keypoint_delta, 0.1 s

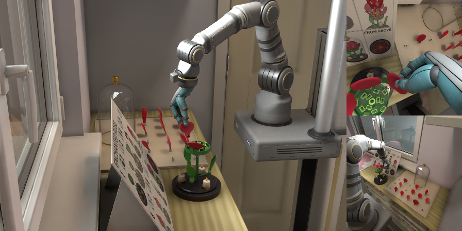R 41 517 1240, 29 85 -44, -54 53 66, 0, tips 13 35 104, 17 45 105, 3 43 106. Base. Camera 711, 0 37 93, 100 -1 0

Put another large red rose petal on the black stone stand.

R524498492482501492486501495t501514494i500492497m501494497 B500500500
